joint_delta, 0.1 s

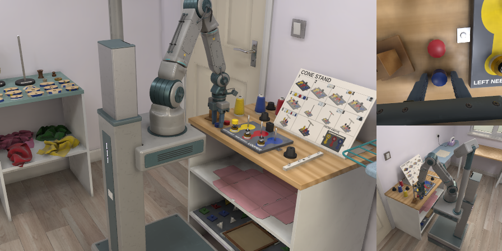R joints -27 30 -13 136 24 17 -7, 390 90 776, -1 0 -100, -1 -100 0, 44. Torso joints 465. Base. Camera -705 -1329 1524, 50 77 -39, 84 -54 1

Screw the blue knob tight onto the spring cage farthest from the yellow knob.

R500500500500500500500460 B500500500
